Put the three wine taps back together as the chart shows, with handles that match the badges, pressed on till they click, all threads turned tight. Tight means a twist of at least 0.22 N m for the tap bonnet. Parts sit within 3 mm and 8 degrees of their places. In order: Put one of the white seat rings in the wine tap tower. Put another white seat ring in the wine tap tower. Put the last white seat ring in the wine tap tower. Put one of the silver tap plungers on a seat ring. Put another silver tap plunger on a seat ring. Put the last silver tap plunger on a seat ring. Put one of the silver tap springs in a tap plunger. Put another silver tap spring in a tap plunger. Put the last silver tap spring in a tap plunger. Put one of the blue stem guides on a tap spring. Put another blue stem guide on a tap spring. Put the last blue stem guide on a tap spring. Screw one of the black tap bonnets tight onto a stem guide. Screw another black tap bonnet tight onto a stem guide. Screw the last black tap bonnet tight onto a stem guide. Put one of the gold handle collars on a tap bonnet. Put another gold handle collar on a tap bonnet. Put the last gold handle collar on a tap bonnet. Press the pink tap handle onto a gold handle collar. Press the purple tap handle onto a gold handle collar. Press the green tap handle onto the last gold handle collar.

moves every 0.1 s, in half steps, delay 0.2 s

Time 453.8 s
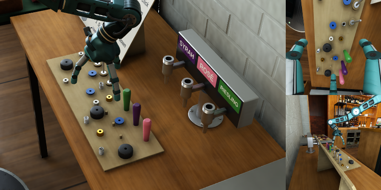C541 R480720520500600500600500503148t500416653i573542653m427542653e436637517

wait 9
R504498500499498498500
R525490498501492490500t500506500i495497500m505497500
R547482496502482480500t500512500i490494500m510494500
R556476495499474477500t500511500i490494500m510494500
R555472493498470478500t500509500i491495500m509495500
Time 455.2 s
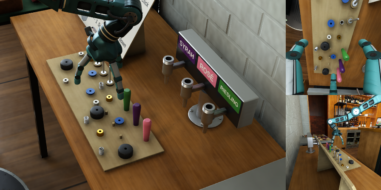C541 R485718520507600501599493510139t500422653i567539653m433539653e436637517

R549468495497468481500t500506500i491495500m509495500
R540468496498466485500t500505500i491495500m509495500
R532470498495464489500t500505500i491495500m509495500
R528470499494462490500t500507500i491495500m509495500
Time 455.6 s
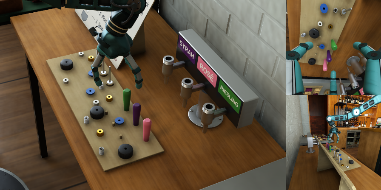C541 R496711518521598502592480533114t500433653i556532653m444532653e436638518

R522472500492462491500t500508500i491495500m509495500
R514474503491462494500t500508500i490494500m510494500
R509476506491462496500t500508500i490494499m510494499
R505476508489462498500t500508500i490494494m510494494
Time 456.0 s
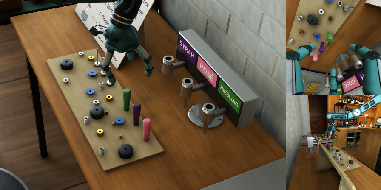C541 R501705519526597504578477558092t500441653i545526653m455526653e434640520

R502478511490464499500t500508500i489494489m511494489
R496480512488464500500t500509499i490494485m510494485
R493482514489462502500t500512493i490494489m510494489
R489484519489462502500t500512489i491495494m509495494
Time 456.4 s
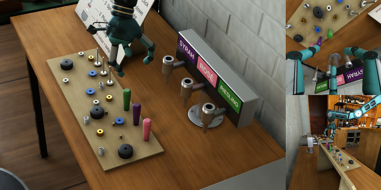C541 R501700521525597503559482579063t500452653i531518642m469518642e432642523

R482486523489462505500t500511487i491495499m509495499
R478488526489464505500t500512490i495497500m505497500
R473490532490464506500t500509494i496498500m504498500
R469494537492462505500t500507498
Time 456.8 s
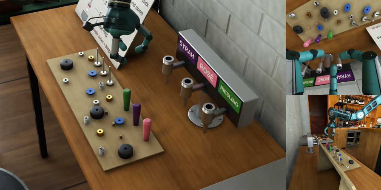C541 R497697525521598502535490593037t500468639i521512637m479512637e427647526

R463498538493462507500t500505500
R458500541493462507500t500505500
R453502545494464509500
R447506548494464509500t500505498i495497497m505497497
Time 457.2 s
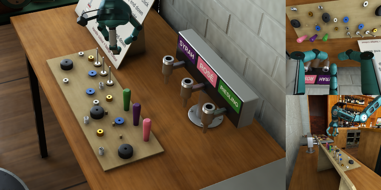C541 R490696533516599502508497600029t500476637i519511637m481511637e420652530

R441508549494462509500t500501500i499500500m501500500
R437512550496462509500
R431514549496462509500
R426516547496462509500
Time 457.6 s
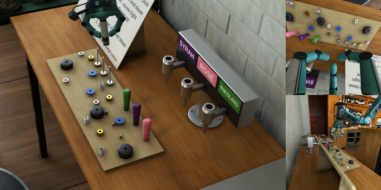C541 R477698544509600501481501598024t500479636i517510636m483510636e411658534

R420518546496462509500
R418520543498462508500
R422520541498462508500
R426520536499462506500
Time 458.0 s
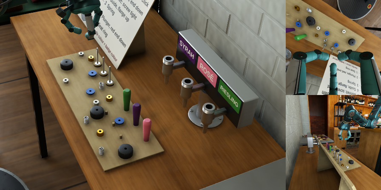C541 R461702554503600500454501589026t500478637i518510636m482510636e399665535

R431518532499462503500
R433518529501462502500
R432516527501460502500
R430516524501460502500
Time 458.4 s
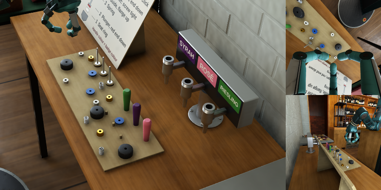C541 R446706561501600499431501572026t500478637i518510636m482510636e387670532

R429516519501462502500
R426514514500462500500
R425514510500460500500
R425514505501462502500
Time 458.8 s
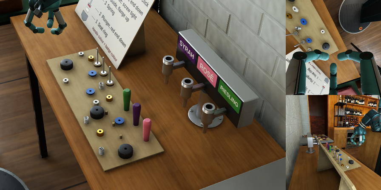C541 R430709565500600499413501549026t500478637i518510636m482510636e376673526

R433510500501466502500
R447506498501470502500
R468504499501482502500
R486504500
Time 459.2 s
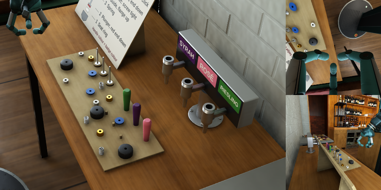C541 R416711566500600500403500526026t500478637i518510636m482510636e368675517

hold
hold
hold
B500500496
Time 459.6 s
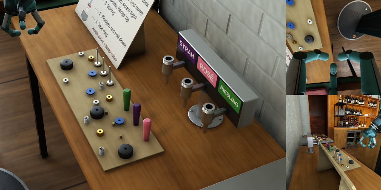C541 R414712566500600500403500523026t500478637i518510636m482510636e367675515

B501500485
B503500468
R502500499 B505500451
R503500498 B505500439
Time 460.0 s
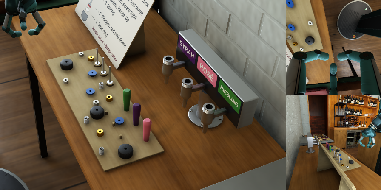C541 R417711563500600500404500527026t500478637i518510636m482510636e368675514

B506500432
B506500430
B506500432
B505500439
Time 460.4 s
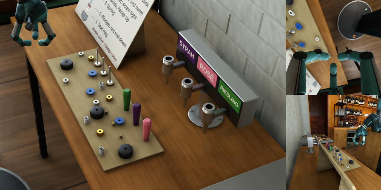C541 R428712548500600500411500545026t500478637i518510636m482510636e370675510

B504500450
B503500464
B502500481
B505500496
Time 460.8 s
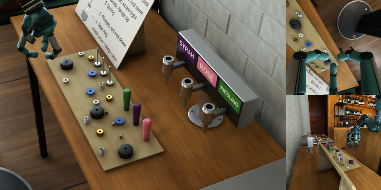C541 R435712535500600500419500558026t500478637i518510636m482510636e371675506

R499500503 B516500504
B531500507
B545500507
B554500509
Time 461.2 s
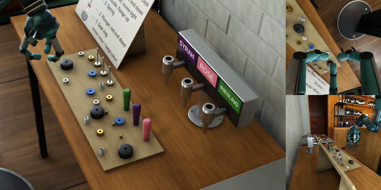C541 R439711533501600500419501558026t500478637i518510636m482510636e378675504

B559500510
B558501510
B553500509
B543500506
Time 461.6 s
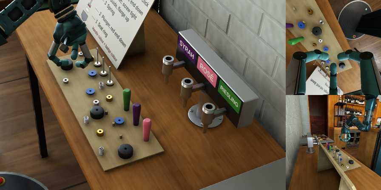C541 R463712527500600500417499556026t500478637i518510636m482510636e400675497

B530500504
B514500504
hold
hold
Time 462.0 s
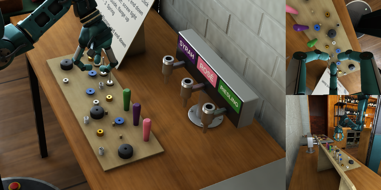C541 R476712524499600500416499555026t500478637i518510636m482510636e413675493

hold
hold
hold
hold
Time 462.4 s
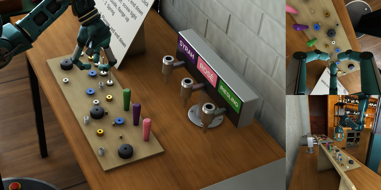C541 R474711525500600500416500555026t500478637i518510636m482510636e413675493

R500508500e500508500
R496522500e500524500
R496536500e500538500
R500540500e500542500
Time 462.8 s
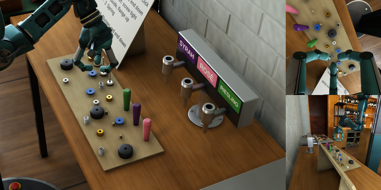C541 R475714524500600500416500555026t500478637i518510636m482510636e413677493

R503532501e501534502
R503516501
hold
hold
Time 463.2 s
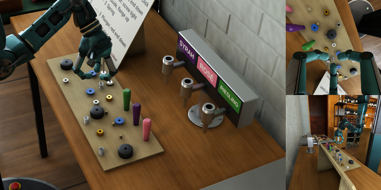C541 R475720524500600500416500555026t500478637i518510636m482510636e413684493

R499500498
hold
R500502500
R498516501500502500500
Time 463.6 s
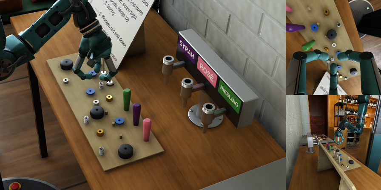C541 R475720524500600500416500555026t500478637i518510636m482510636e413683493

R494532502
R494554502500504500500
R497570499500506500500
R500566500500506500500
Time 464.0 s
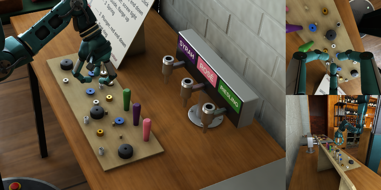C541 R474727525500600500417500556026t500478637i518510636m482510636e411683491

R500548500
R500526500
R500512500
hold
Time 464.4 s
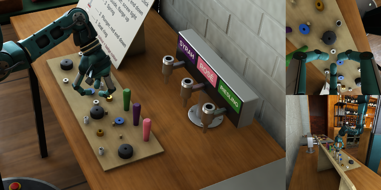C541 R474737525499600500419500558026t500478637i518510636m482510636e411683491

hold
hold
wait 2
R500520500
R502540499
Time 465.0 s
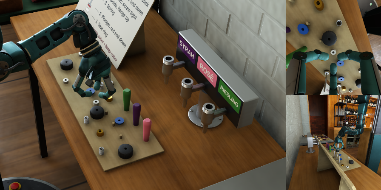C541 R474738525500600500419500558026t500478637i518510636m482510636e411683491

R502544499
R500536500
R500526500
R500518500
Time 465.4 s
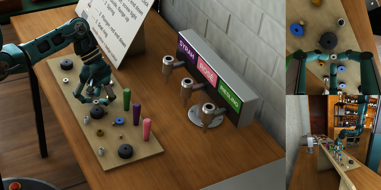C541 R474746525499600500419500558026t500478637i518510636m482510636e411683491

hold
R500502500
hold
hold
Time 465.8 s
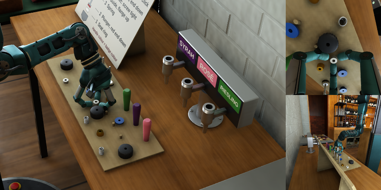C541 R474748525500600500419500558026t500478637i518510636m482510636e411683491

hold
Rt500505500i496498500m504498500
hold
Rt500505500i496497500m504497500
Rt500499500i499500500m501500500
Rt500501499i497498498m503498498
Rt500504497i494497496m506497496
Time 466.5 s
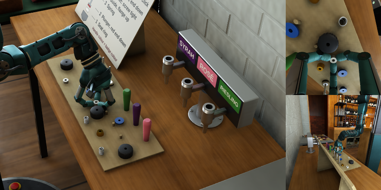C541 R474748525500600500419500558017t500483637i514508637m486508637e411683491

Rt500506497i493496496m507496496
hold
hold
hold
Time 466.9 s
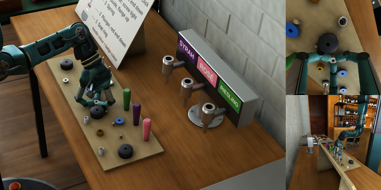C541 R474748525500600500419500558013t500485635i513507635m488507635e411683491

R500472500
R506442501i494497496
R521418503
R537406505
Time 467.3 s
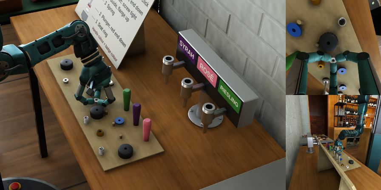C541 R474743525500600500419500558013t500485636i513507636m488507635e411683491

R553406509
R566412510
R577420513
R581424512
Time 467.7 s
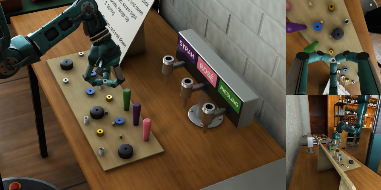C541 R485723526500600500419500558013t500485636i513507636m488507635e420682498

R584430513500498500500
R589432512
R591436513
R594440514499500498500
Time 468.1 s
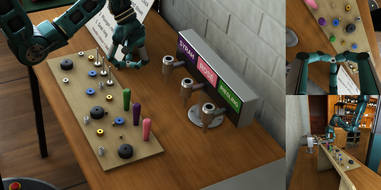C541 R503708529499600500418499558013t500485636i513507636m488507635e437677507

R595448515
R592460515
R569486511
R542510506
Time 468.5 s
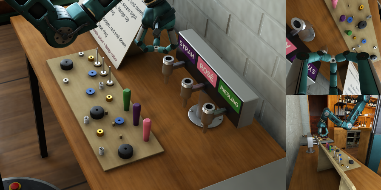C541 R523697531499600500418500557013t500485636i513507636m488507635e455667514

R518516503
R504510500
hold
hold
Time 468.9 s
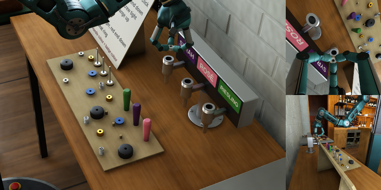C541 R529699532500600500418500557013t500485636i513507636m488507635e459664515

hold
R498506504
R494512506
R494512506
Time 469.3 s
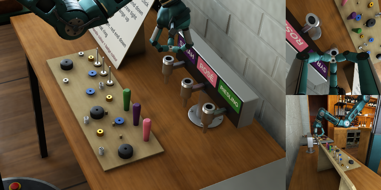C541 R528699532500600500418500557013t500485636i513507636m488507635e458664515

R495508503
hold
hold
hold
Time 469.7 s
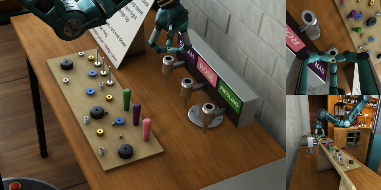C541 R527701533500600500418500558013t500485636i513507636m488507635e457665515

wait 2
R501512502
R501526502
R500528500
R500524500
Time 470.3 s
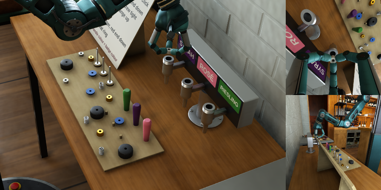C541 R528704533500600500418500557013t500485636i513507636m488507635e457665515

R500518500
R500514500
hold
hold
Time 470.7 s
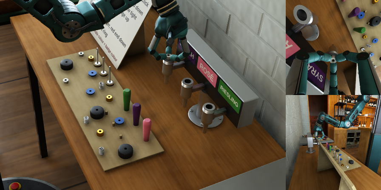C541 R528708533500600500418500557013t500485636i513507636m488507635e456666514

hold
Rt500502499i497498498m503499498
Rt500499500i499500500m501500500
Ri501500500m499500500
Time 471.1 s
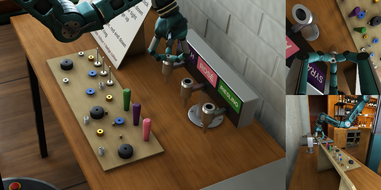C541 R528708533500600500418500558013t500485636i513507635m488507635e456666514

Rt500498500i502501500m499501500
Rt500498500i502501500m498501500
Rt500497500i503502500m497501500
Rt500498500i502501500
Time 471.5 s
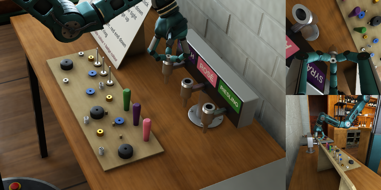C541 R528708533500600500418500557017t500482636i514508636m486508636e456666514

Ri502501500m498501500
Rm498501500
R500500500
Ri501501501
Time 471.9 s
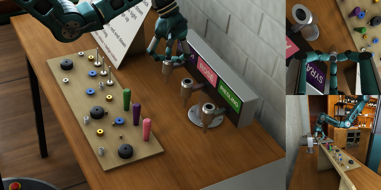C541 R528708533500600500418500558022t500480636i516509636m484509636e456666514

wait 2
R488480508500494500500t500499500i501501500m499501500
R474462519500490500500i502501500
R448470541500484500500
R424488556500478500500
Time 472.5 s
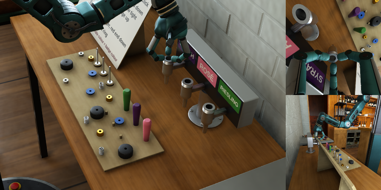C541 R526706535500600500417500555024t500480636i518510636m482510636e455667515

R412502566500474500500
R410510567501474502500
R412516566501474502500
R413520565501474502500
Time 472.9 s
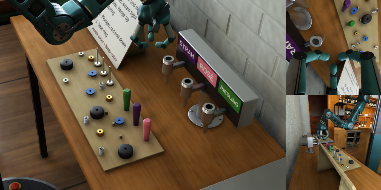C541 R510704547501600500409501541026t500479636i519511636m482511636e444672517

R415524564500474500500
R415526564500474500500
R413528565501474502500
R414532562501474502500
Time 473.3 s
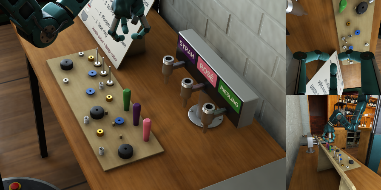C541 R492708561501600500403501523026t500479636i519511636m482511636e433675519

R417536563501474502500
R418542562501474502500
R422548559501474502500
R424554556500474500500
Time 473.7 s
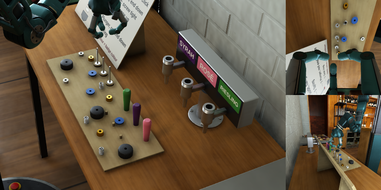C541 R474715574500600500400500504026t500479636i519511636m482511636e425677520

R434566549500476500500
R448576538501476502500
R469572522501482502500
R488556508503490501500
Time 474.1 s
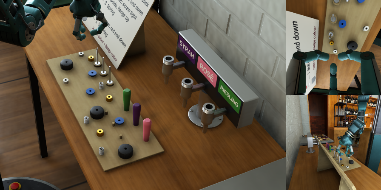C541 R459728586500600499401500485026t500479636i519511636m482511636e420677521

R498532501503496501500
R502514499
hold
hold
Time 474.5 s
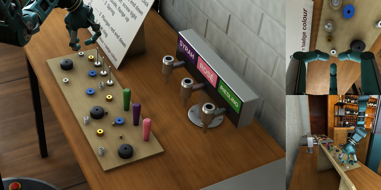C541 R456738588500600500402500478026t500479636i519511636m482511636e420677521

hold
R500518500
R500536500
R500542500
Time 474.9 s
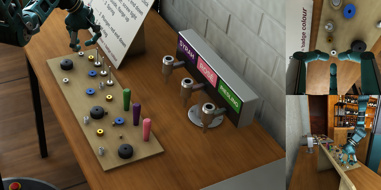C541 R456740588500600500402500478026t500479636i519511636m482511636e420677521

R498536501
R498526501
R500516500
hold
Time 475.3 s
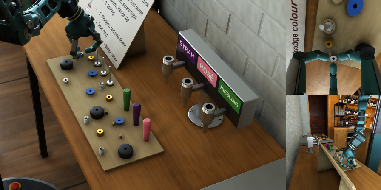C541 R456747588500600500402500478026t500479636i519511636m482511636e420677522

hold
R500500500
hold
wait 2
R501500502
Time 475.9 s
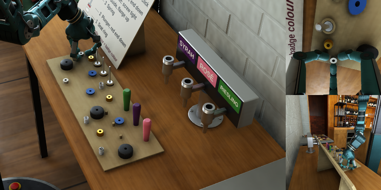C541 R456748588500600500402500478026t500479636i519511636m482511636e420677522

hold
R500500500
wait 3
Rt500503500i498499500m502499500
Rt500505500i496498500m504498500
hold
Rt500504500i496498500m504498500
